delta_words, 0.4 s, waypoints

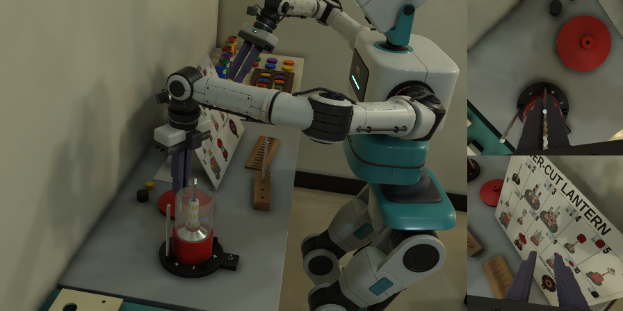R 47 578 1569, -43 85 -31, -58 0 81, 30. L -75 659 1038, -2 100 2, 66 -1 75, 7. Base. Camera 819, 3 48 88, 100 -7 0

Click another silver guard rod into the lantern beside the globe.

R right 0 L right 1 down 20 tipaway 0 close 6 B500500500
